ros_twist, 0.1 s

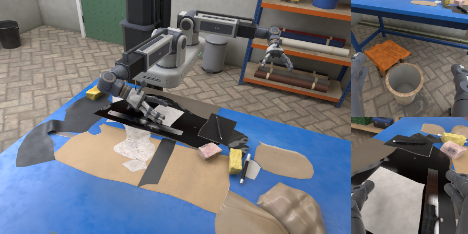R 217 -637 46, 90 18 -40, 26 -95 16, 111, tips 0 -65 146, 12 63 147, -12 64 147. L 616 -8 48, 26 -88 -39, -96 -27 -1, 126, tips 0 75 145, 12 -74 147, -12 -74 147. Camera 546 -1435 690, -25 75 -61, 93 36 6

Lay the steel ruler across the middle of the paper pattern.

right_twist: {linear: {x: -0.044, y: -0.025, z: 0.080}, angular: {x: 0.03, y: 0.60, z: -0.18}}
right_gripper: {position: 0.096}
right_thumb: {thumb_x: 0.000, thumb_y: 0.020, thumb_z: 0.009}
right_index: {index_x: 0.000, index_y: -0.054, index_z: 0.010}
right_middle: {middle_x: 0.000, middle_y: -0.047, middle_z: 0.009}
left_twist: {linear: {x: 0.000, y: 0.000, z: 0.000}, angular: {x: 0.00, y: 0.00, z: 0.00}}
left_gripper: {position: 0.126}
left_thumb: {thumb_x: 0.000, thumb_y: 0.000, thumb_z: 0.000}
left_index: {index_x: 0.000, index_y: 0.000, index_z: 0.000}
left_middle: {middle_x: 0.000, middle_y: 0.000, middle_z: 0.000}
